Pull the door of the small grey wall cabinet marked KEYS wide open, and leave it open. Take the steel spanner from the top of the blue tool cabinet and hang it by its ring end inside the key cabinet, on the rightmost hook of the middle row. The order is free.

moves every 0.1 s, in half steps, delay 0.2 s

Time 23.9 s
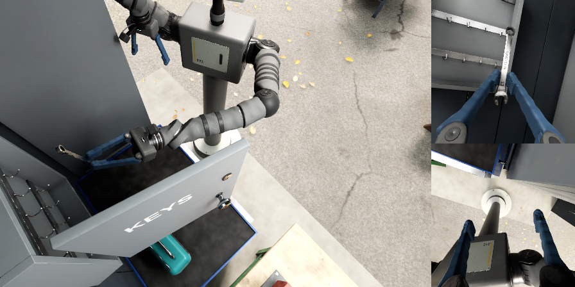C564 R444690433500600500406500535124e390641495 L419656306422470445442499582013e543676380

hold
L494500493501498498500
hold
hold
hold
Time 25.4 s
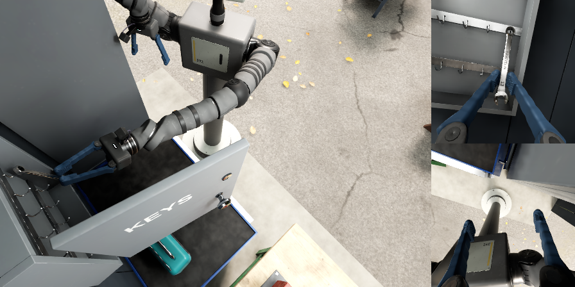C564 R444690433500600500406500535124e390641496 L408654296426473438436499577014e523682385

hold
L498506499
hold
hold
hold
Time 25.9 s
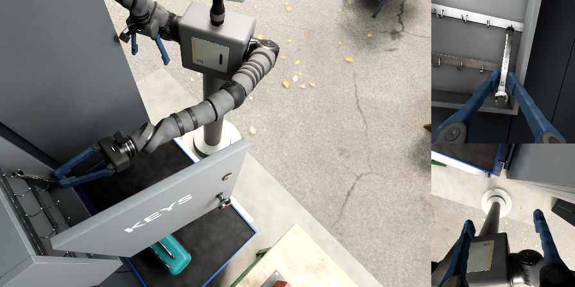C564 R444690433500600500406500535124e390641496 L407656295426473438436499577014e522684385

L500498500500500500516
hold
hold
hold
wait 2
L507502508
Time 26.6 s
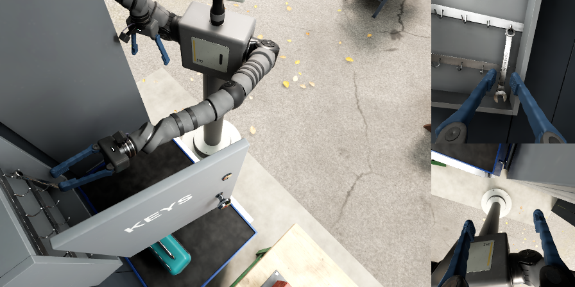C564 R444690433500600500406500535124e390641496 L407656295426473438436499577030e521684385

L520508519
L541512534500500500510
L560520549e610448476
L577522563500500500529e623446480
L585522571
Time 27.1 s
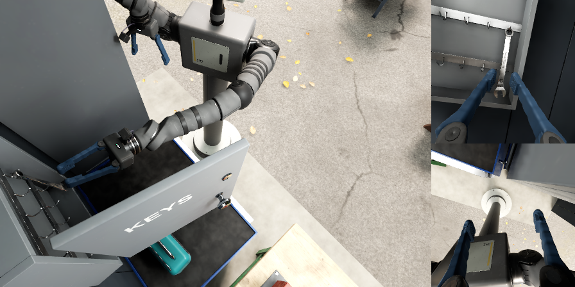C564 R444690433500600500406500535124e390641496 L413657300427473438436499577030e533678382

L586518573500502500537
L581516570
L568512561499502498507
L554508549
L534506532
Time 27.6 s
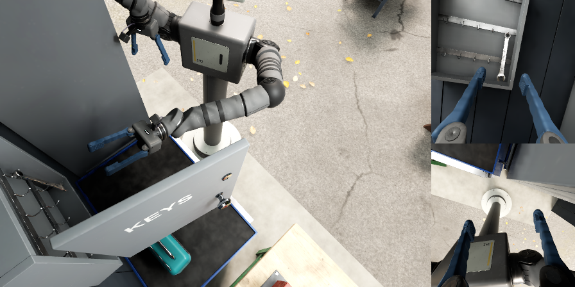C564 R444690434500600500406500535124e390642496 L430661315426473438436499577080e558671380

hold
hold
L501500502
hold
hold
hold
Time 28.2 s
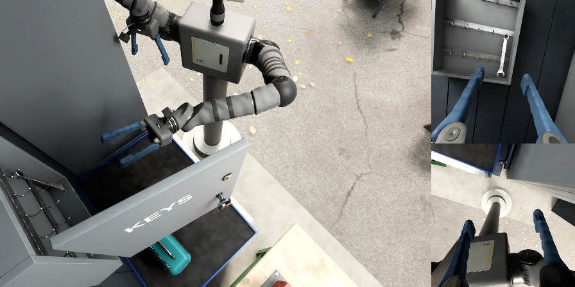C564 R444690434500600500406500535124e390641496 L435662319426473438436500577080e563670380

hold
hold
hold
hold
hold
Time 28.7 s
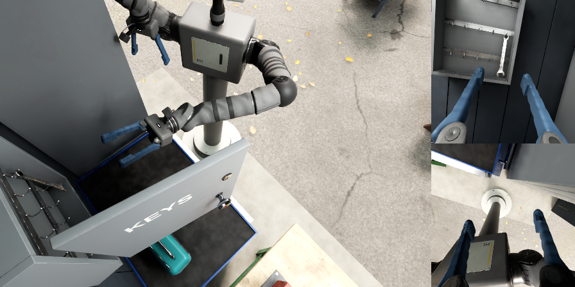C564 R444690433500600500406500535124e390641496 L435662319426473438436500577080e563670380

hold
hold
hold
hold
hold
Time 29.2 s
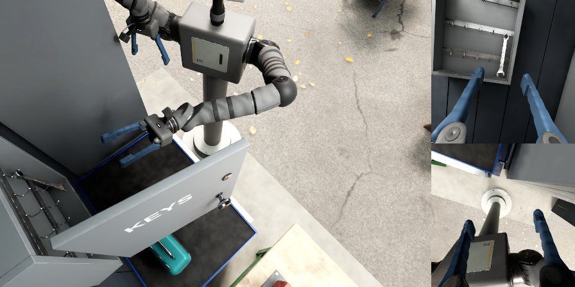C564 R444690434500600500406500535124e390641496 L435662319426473438436500577080e563670380

done
